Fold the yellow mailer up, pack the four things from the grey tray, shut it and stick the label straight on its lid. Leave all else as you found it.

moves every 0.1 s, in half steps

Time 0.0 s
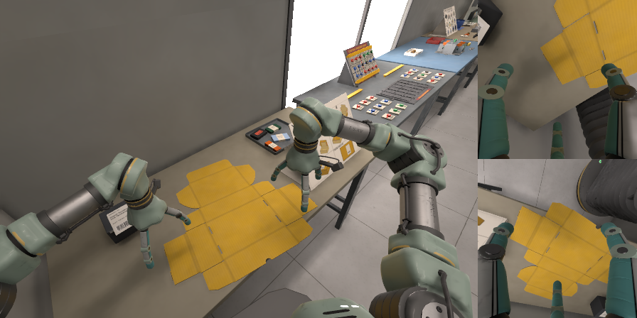C540 R540623362500600500412500452142t500418647i571541647m429541647e604588348 L437633332500600500588500548142t500582647i571459647m429459647e398579273

R499498496 L499498496
B497496503
B491486510
B483473519
B476461527
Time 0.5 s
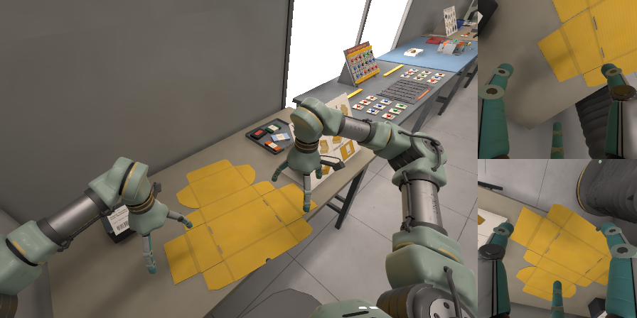C540 R542622362501600500414500449142t500418647i571541647m429541647e608588350 L440634328501600500586500551142t500582647i571459647m429459647e403579269

B470453532
B468450534
B469452533
R494498501 B473458530
B480467523
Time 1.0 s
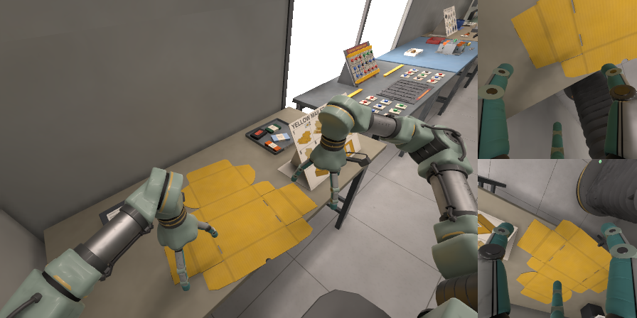C540 R558623363500600500420499440142t500418647i571541647m429541647e622588358 L460633319499600500580501560142t500582647i571459647m429459647e429579255

B488480514
hold
L493500497
hold
hold
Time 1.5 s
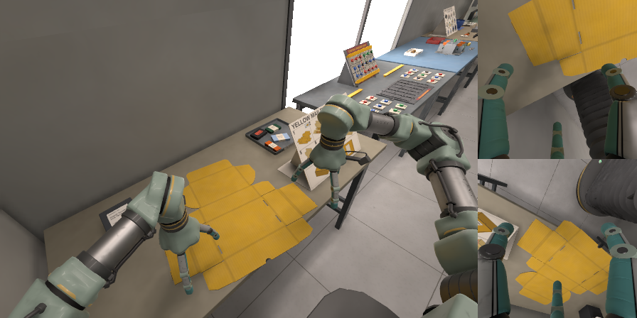C540 R558623364501600500422500438142t500418647i571541647m429541647e624588361 L461634317500600500578500562142t500582647i571459647m429459647e434579252

hold
hold
hold
hold
hold
